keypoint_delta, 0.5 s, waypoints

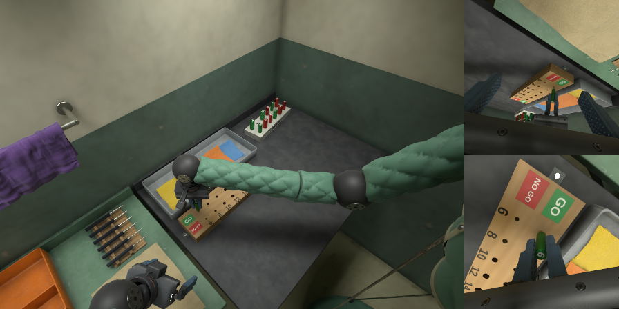R -160 774 474, 0 100 -1, -100 0 2, 14. L -182 668 209, 22 82 53, -93 0 37, 110. Base. Camera 854, -3 73 68, 100 4 0

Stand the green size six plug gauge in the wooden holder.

R500513500496499500505499500 L500500500 B500500500
